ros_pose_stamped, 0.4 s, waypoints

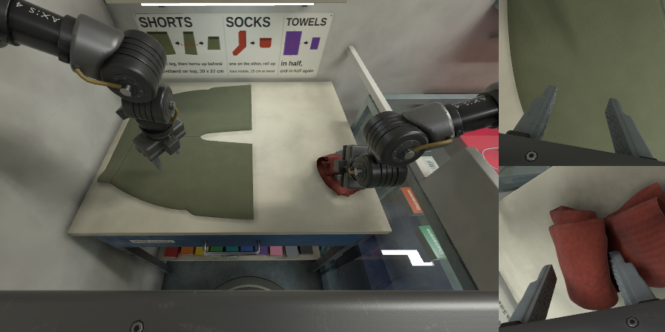R 497 -275 183, 63 -4 -78, -78 5 -63, 60. L 479 226 245, 12 17 -98, 81 -59 0, 56. Base. Head 0 54. Camera 123 0 702, 58 0 -81, 0 -100 0
right_pose: {position: {x: 0.4973, y: -0.2755, z: 0.1828}, orientation: {x: -0.645, y: 0.688, z: -0.242, w: 0.230}}
right_gripper: {position: 0.0601}
left_pose: {position: {x: 0.4786, y: 0.2255, z: 0.2453}, orientation: {x: -0.886, y: -0.452, z: -0.094, w: 0.048}}
left_gripper: {position: 0.0556}
base: {forward: 0.0000, left: 0.0000, turn_left: 0.000}
head: {pan: 0.001, tilt: 0.951}

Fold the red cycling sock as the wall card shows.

right_pose: {position: {x: 0.4943, y: -0.2751, z: 0.1865}, orientation: {x: -0.644, y: 0.688, z: -0.241, w: 0.230}}
right_gripper: {position: 0.0737}
left_pose: {position: {x: 0.4787, y: 0.2258, z: 0.2452}, orientation: {x: -0.886, y: -0.452, z: -0.093, w: 0.048}}
head: {pan: 0.002, tilt: 0.951}
